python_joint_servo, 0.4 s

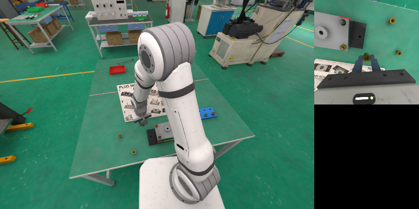R joints -31 26 130 1 24 8, 401 206 945, 0 1 -100, -38 92 1, 24. Torso joints 574. Base. Camera 1 144 1601, 64 -5 -76, -8 -100 0
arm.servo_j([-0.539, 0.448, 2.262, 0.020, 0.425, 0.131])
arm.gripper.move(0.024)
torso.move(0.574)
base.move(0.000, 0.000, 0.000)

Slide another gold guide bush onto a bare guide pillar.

arm.servo_j([-0.275, 0.364, 2.343, 0.006, 0.431, -0.121])
arm.gripper.move(0.001)
